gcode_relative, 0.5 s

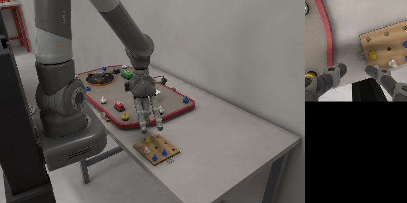R 354 32 958, -2 -7 -100, -23 -97 7, 34, tips 0 -30 176, 30 123 158, 0 28 178, -30 125 157. Base. Camera -52 -757 1516, 43 76 -48, 86 -50 -2

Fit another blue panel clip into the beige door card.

G91 G1 X2.6 Y-110.5 Z-12.0 A-0.5 B0.1 C0.1 S34.2
